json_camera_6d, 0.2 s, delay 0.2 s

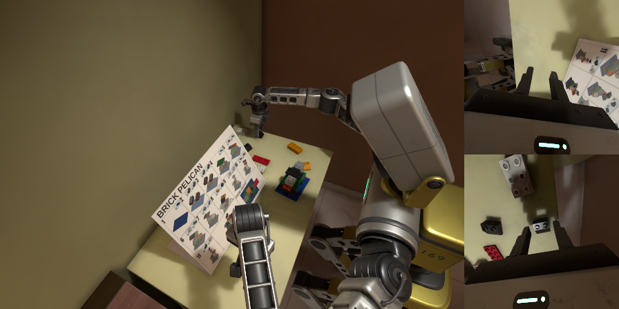R 132 -116 1206, 8 67 73, 45 -68 58, 45. L 51 276 668, 9 67 73, -82 -38 44, 33. Base. Camera 851, -8 -67 -73
{"right": {"position": [0.132, -0.116, 1.206], "rotation": [-0.889, -0.283, 0.359, 0.450, -0.682, 0.576], "gripper": 0.045}, "left": {"position": [0.051, 0.276, 0.668], "rotation": [-0.572, 0.636, -0.518, -0.816, -0.375, 0.440], "gripper": 0.033}, "base": [0.000, 0.000, 0.000]}

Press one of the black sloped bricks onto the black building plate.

{"right": {"position": [0.132, -0.115, 1.207], "rotation": [-0.893, -0.277, 0.355, 0.443, -0.685, 0.579], "gripper": 0.014}, "left": {"position": [0.051, 0.276, 0.668], "rotation": [-0.572, 0.636, -0.518, -0.816, -0.375, 0.439], "gripper": 0.033}, "base": [0.000, 0.000, 0.000]}
